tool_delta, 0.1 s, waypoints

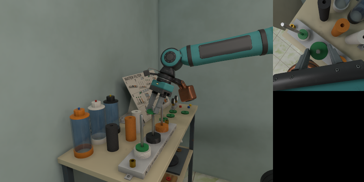R 62 247 711, -39 91 -17, -38 0 92, 51. Camera 421, -1 23 97, 100 3 0

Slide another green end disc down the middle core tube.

R464500575500500500490
